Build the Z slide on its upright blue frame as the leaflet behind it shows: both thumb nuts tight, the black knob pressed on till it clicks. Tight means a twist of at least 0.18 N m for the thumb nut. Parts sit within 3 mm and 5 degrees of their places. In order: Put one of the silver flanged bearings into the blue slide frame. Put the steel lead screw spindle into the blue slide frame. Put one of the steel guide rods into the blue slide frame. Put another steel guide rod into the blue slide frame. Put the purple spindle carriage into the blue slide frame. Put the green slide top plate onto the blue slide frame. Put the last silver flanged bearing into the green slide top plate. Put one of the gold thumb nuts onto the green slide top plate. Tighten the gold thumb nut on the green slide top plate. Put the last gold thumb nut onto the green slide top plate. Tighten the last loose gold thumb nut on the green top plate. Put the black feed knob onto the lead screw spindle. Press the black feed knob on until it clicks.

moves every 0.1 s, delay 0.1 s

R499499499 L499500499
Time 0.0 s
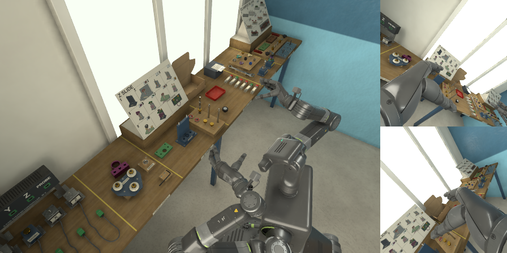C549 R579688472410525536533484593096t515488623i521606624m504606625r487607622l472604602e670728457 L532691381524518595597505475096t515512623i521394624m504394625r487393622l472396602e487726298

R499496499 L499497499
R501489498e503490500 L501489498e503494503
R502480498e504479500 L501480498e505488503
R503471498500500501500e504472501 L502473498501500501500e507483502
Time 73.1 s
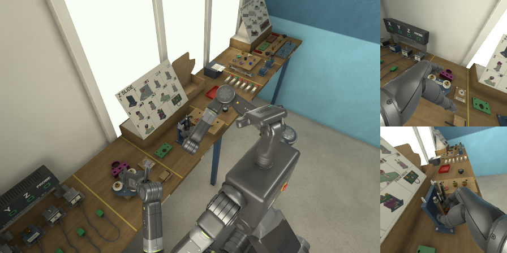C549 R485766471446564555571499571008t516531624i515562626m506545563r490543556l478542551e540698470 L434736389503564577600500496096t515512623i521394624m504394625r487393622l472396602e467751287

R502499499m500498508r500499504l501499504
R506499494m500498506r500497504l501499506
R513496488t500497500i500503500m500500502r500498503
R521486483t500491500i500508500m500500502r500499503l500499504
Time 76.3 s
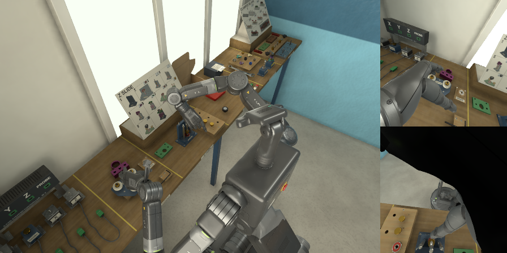C549 R505735460524592532556514418072t515488623i515605624m507543575r490540566l479539560e553679474 L434736389503564577600500496096t515512623i521394624m504394625r487393622l472396602e467751287

R507488501493519503500
R507488501493519503500
R507487501494519502500
R507487501494519502500
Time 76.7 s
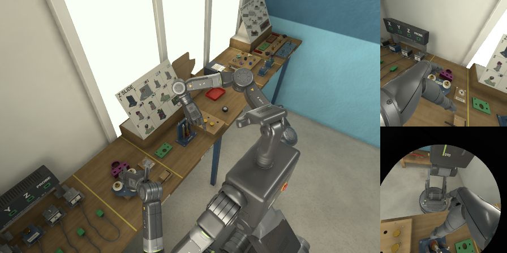C549 R508730460527595517532508405072t515488623i515605624m507543575r490540566l479539560e560679479 L434736389503564577600500496096t515512623i521394624m504394625r487393622l472396602e467751287

R507488501494519503500
R506491501495515503500e520496508
R505493500496511502500
R503495500498506501500
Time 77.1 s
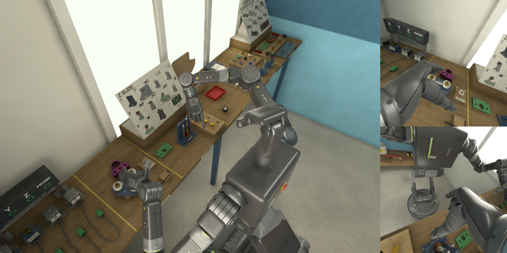C549 R510726460526596504509501400072t515488623i515605624m507543575r490540566l479539560e568678483 L434736389503564577600500496096t515512623i521394624m504394625r487393622l472396602e468751287

hold
hold
hold
hold
hold
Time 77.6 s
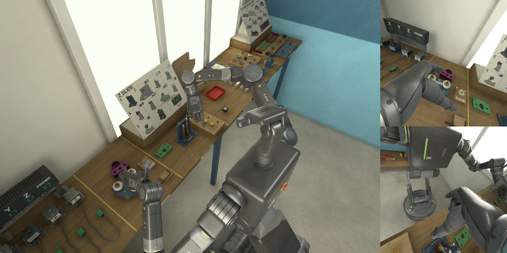C549 R510725460526597502505500400072t515488623i515605624m507543575r490540566l479539560e569677483 L434736389503564577600500496096t515512623i521394624m504394625r487393622l472396602e468751287

hold
B500501501
B503507507
B508519518
B513531531
B517542541
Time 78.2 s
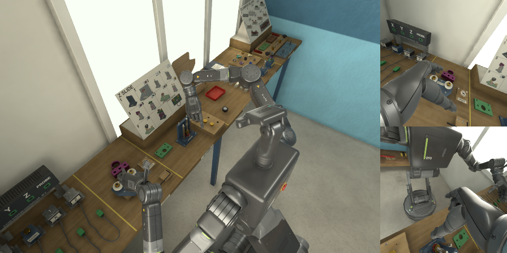C549 R506725458525597502508500400072t515488623i515605624m507543575r490540566l479539560e562677481 L432735385501565576600501499096t515512623i521394624m504394625r487393622l472396602e466751283

B519550549
B521555554
B521556555
B520554553
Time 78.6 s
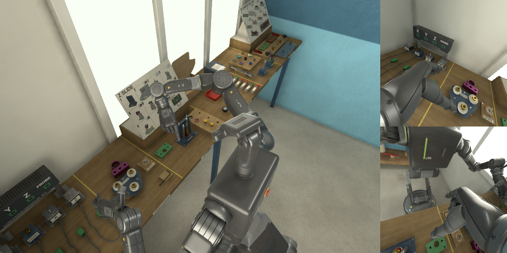C549 R473725437525597506522500402072t515488623i515605624m507543575r490540566l479539560e527677469 L409736354490564576599500513096t515512623i521394624m504394625r487393622l472396602e460751259

B519549549
B516541541
B513532532
B508521521
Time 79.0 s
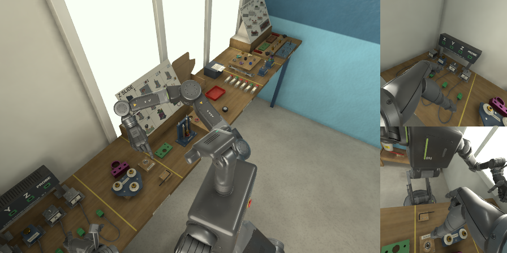C549 R444725411524597510536500407072t515488623i515605624m507543575r490540566l479539560e493677452 L393736320479564574596500527096t515512623i521394624m504394625r487393622l472396602e457751234

hold
hold
hold
hold
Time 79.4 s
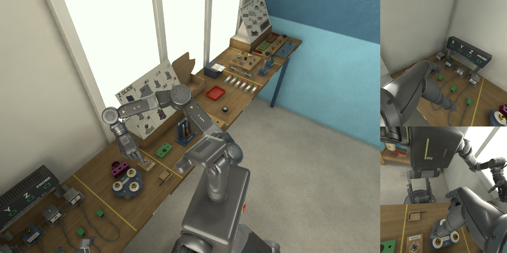C549 R438725404524597510539500408072t515488623i515605624m507543575r490540566l479539560e485677447 L391736311477564573595500531096t515512623i521394624m504394625r487393622l472396602e457750227

hold
hold
hold
hold
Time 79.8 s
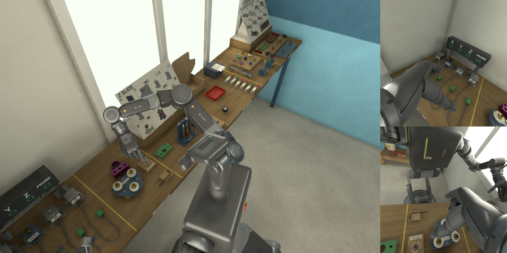C549 R438725404524597510539500408072t515488623i515605624m507543575r490540566l479539560e485677446 L391736311477564573595500531096t515512623i521394624m504394625r487393622l472396602e457751228

hold
R502499501
L501499500
hold
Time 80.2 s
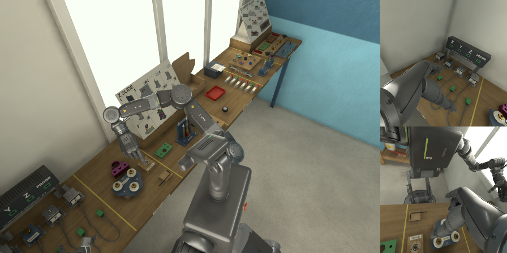C549 R438725405524597510539500408072t515488623i515605624m507543575r490540566l479539560e485677446 L391736312477564573595500531096t515512623i521394624m504394625r487393622l472396602e457751228

hold
hold
hold
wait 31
R495504504500505500500
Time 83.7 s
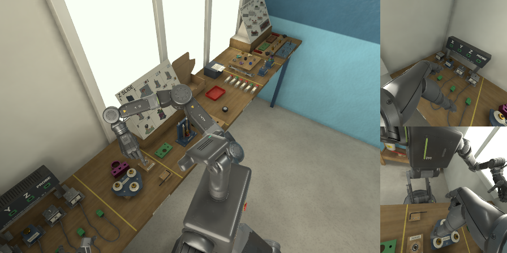C549 R438725404524597510539500408072t515488623i515605624m507543575r490540566l479539560e485677446 L391736311477564573595500531096t515512623i521394624m504394625r487393622l472396602e458751228

R488510507500510500500
R481517511500515500500
R477520513500518500500
R474523514500521500500
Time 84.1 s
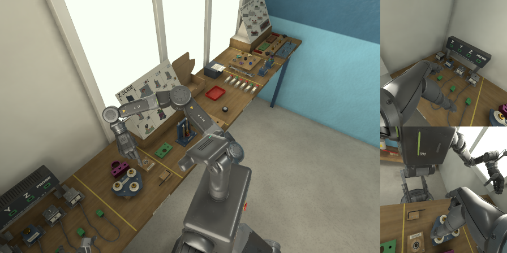C549 R433729406525597508528500404072t515488623i515605624m507543575r490540566l479539560e484680447 L391736311477564573595500531096t515512623i521394624m504394625r487393622l472396602e458751228

R474523513500521501500
R474523513500521501500
R474522514500521501500
R474522514500521501500
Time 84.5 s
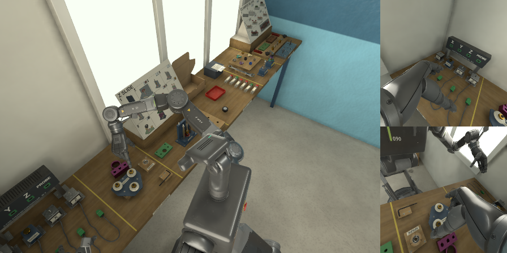C549 R422739411526597500499500400072t515488623i515605624m507543575r490540566l479539560e481686448 L390736311477564573595500531096t515512623i521394624m504394625r487393622l472396602e458751228

R474523514500522501500
R475523513500522500500
R475522513500521500500
R475522513500520501500
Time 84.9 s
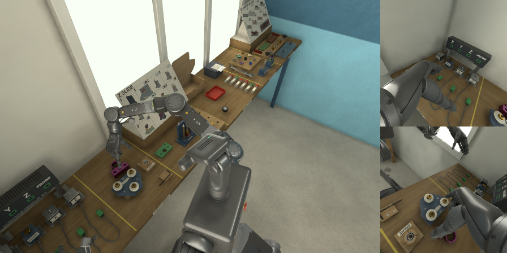C549 R410749416525596491466500406072t515488623i515605624m507543575r490540566l479539560e478694448 L390736311477564573595500531096t515512623i521394624m504394625r487393622l472396602e458751228

R475522513500521501500
R477521513500521501500
R479521512501521501500
R482523510501517501500
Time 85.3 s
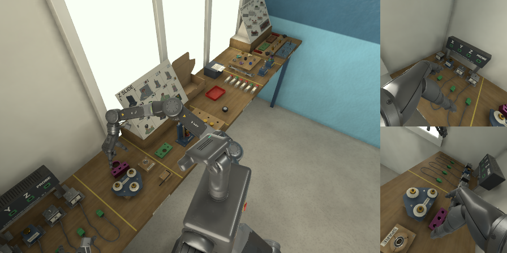C549 R399758421521597484441500420072t515488623i515605624m507543575r490540566l479539560e476699448 L390736311477564573595500531096t515512623i521394624m504394625r487393622l472396602e458751228

R486526507500512500500
R493528503500506500500
R499525500
R502515500
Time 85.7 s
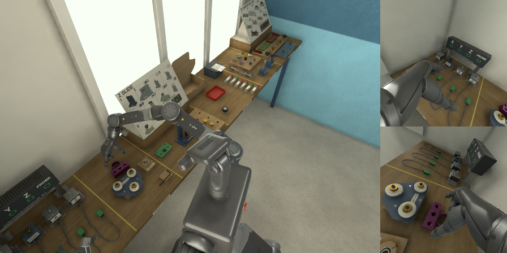C549 R394768423519596482430500429072t515488623i515605624m507543575r490540566l479539560e474704447 L390736311477564573595500531096t515512623i521394624m504394625r487393622l472396602e458751228

R503505500500500501500
hold
hold
hold
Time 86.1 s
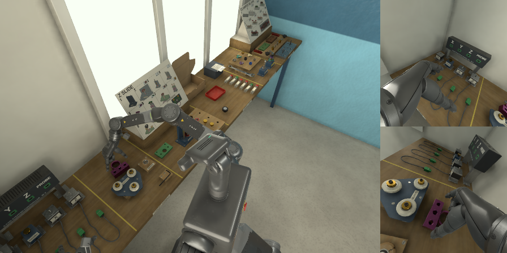C549 R394772423518597482429500429072t515488623i515605624m507543575r490540566l479539560e475706447 L391736311477564573595500531096t515512623i521394624m504394625r487393622l472396602e458751228

hold
hold
hold
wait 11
R502505500
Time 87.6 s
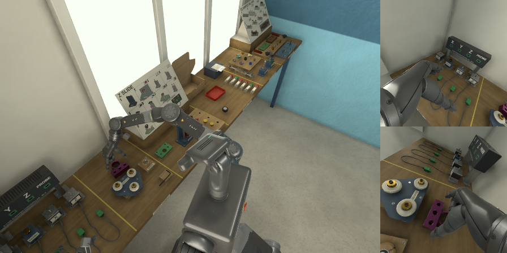C549 R394772423518597482429500429072t515488623i515605624m507543575r490540566l479539560e475706447 L390736311477564573595500531096t515512623i521394624m504394625r487393622l472396602e458751228

R503512499500499500500e498504498
R503519498
R502519498500499500500
R503517499
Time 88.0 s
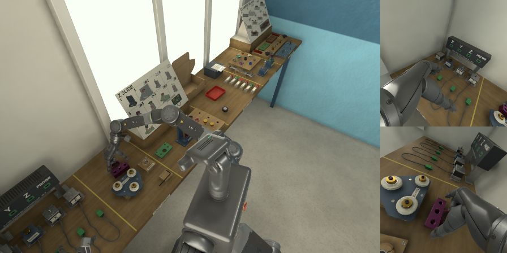C549 R395777422518597482430500428072t515488623i515605624m507543575r490540566l479539560e474708447 L390736311477564573595500531096t515512623i521394624m504394625r487393622l472396602e457751228

R502511500
hold
hold
hold
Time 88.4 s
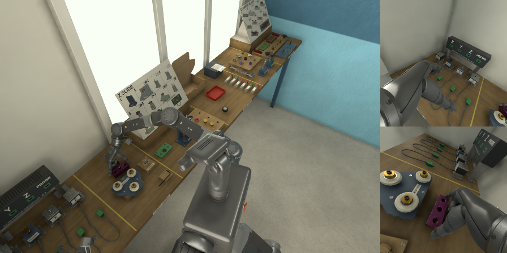C549 R395782422519597482430500428072t515488623i515605624m507543575r490540566l479539560e473711446 L391736311477564573595500531096t515512623i521394624m504394625r487393622l472396602e458751228

Rt500511502i500495502
hold
Ri500498500
Rt500509502i500492502m500500499
R501499500t500525502i500475504m500500497r500500498l500500498
